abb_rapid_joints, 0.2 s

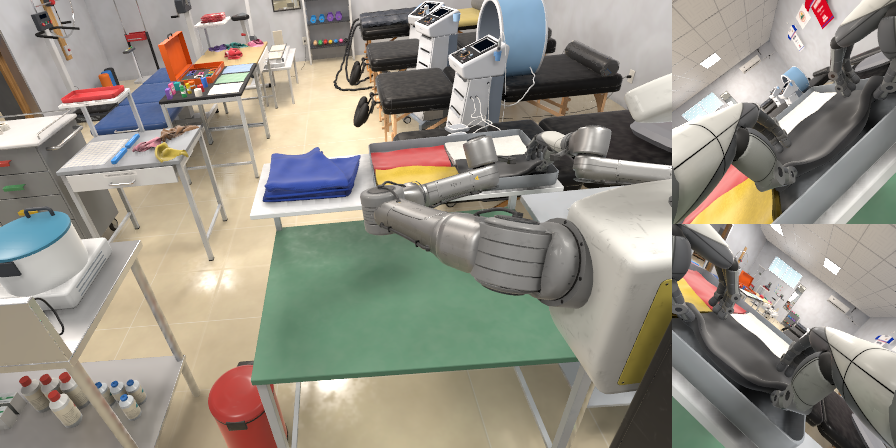R joints 52 47 -57 104 14 -59 68, 769 -155 348, 40 7 -91, 90 14 41, 30, tips 15 27 134, 25 74 135, 7 74 135, -11 74 131. L joints 65 37 -70 95 16 -54 72, 782 14 349, 39 -13 -91, -87 29 -41, 30, tips 15 -27 134, 25 -74 136, 7 -74 135, -11 -74 131. Torso joints 842. Base. Camera -403 500 1028, 82 -1 -57, -8 -99 -10
T_ROB_R: MoveAbsJ [52.1,47.2,-57.3,104.3,14.2,-58.8,67.9], vmax, fine, tool0;
T_ROB_R: g_MoveTo 30.1;
T_ROB_R: Set_thumb [14.7,27.2,134.3];
T_ROB_R: Set_index [24.7,73.5,135.4];
T_ROB_R: Set_middle [6.7,73.7,135.0];
T_ROB_R: Set_ring [-11.2,74.4,131.4];
T_ROB_L: MoveAbsJ [64.6,36.8,-69.5,95.3,16.0,-54.3,72.2], vmax, fine, tool0;
T_ROB_L: g_MoveTo 30.5;
T_ROB_L: Set_thumb [14.7,-27.2,134.0];
T_ROB_L: Set_index [24.5,-74.1,135.5];
T_ROB_L: Set_middle [6.6,-73.6,135.1];
T_ROB_L: Set_ring [-11.4,-74.5,131.2];
Set_torso [842.3];
Set_base [0.0,0.0,0.0];

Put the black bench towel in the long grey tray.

T_ROB_R: MoveAbsJ [53.0,48.3,-58.0,105.8,14.9,-59.7,68.8], vmax, fine, tool0;
T_ROB_R: Set_thumb [14.8,27.1,134.2];
T_ROB_R: Set_index [24.7,73.8,135.3];
T_ROB_R: Set_middle [6.7,74.4,135.2];
T_ROB_R: Set_ring [-11.2,74.7,131.3];
T_ROB_L: MoveAbsJ [64.8,37.3,-69.3,96.7,16.5,-55.4,72.2], vmax, fine, tool0;
T_ROB_L: Set_thumb [14.6,-26.7,133.9];
T_ROB_L: Set_index [24.5,-74.0,135.6];
T_ROB_L: Set_middle [6.6,-73.6,135.2];
T_ROB_L: Set_ring [-11.4,-74.8,130.9];
Set_base [0.2,0.0,0.0];
